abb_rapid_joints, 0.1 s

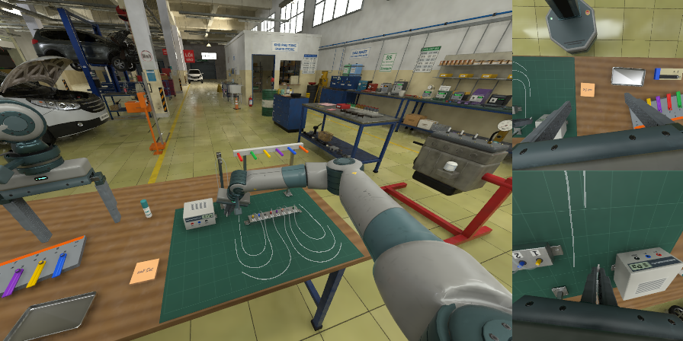R joints 84 38 -98 94 -118 60 -93, 753 -192 45, 45 10 -89, 31 91 27, 6. L joints 109 39 -93 98 106 -96 60, 607 209 284, 0 0 -100, 0 100 0, 128. Torso joints 721. Camera 138 -40 620, 78 -38 -49, -44 -90 0
T_ROB_R: MoveAbsJ [84.3,38.1,-97.8,94.4,-117.6,60.3,-92.8], vmax, fine, tool0;
T_ROB_R: g_MoveTo 5.6;
T_ROB_L: MoveAbsJ [109.1,38.6,-93.3,97.7,105.9,-96.5,59.6], vmax, fine, tool0;
T_ROB_L: g_MoveTo 128.0;
Set_torso [720.5];

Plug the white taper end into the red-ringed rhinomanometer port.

T_ROB_R: MoveAbsJ [82.6,36.5,-93.6,95.1,-115.1,68.0,-68.0], vmax, fine, tool0;
T_ROB_R: g_MoveTo 0.0;
